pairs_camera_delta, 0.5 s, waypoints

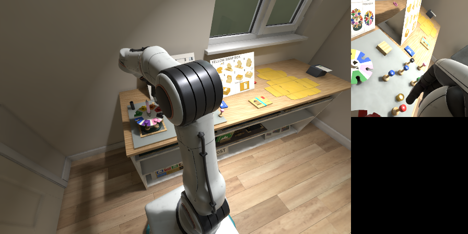R -60 -82 769, 4 77 64, 92 -28 27, 22, tips 22 36 177, 21 97 178, 9 62 105, -14 57 94, -31 56 84. Camera 688, 0 -69 -72

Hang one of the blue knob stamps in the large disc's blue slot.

position x=+116 y=-12 z=+122 rotation rx=+6.4 ry=+6.0 rz=+9.0 thumb thumb_x=+0 thumb_y=+0 thumb_z=+0 index index_x=+0 index_y=-1 index_z=+0 middle middle_x=+0 middle_y=+0 middle_z=+0 ring ring_x=+0 ring_y=+0 ring_z=+0 little little_x=+1 little_y=+0 little_z=+0
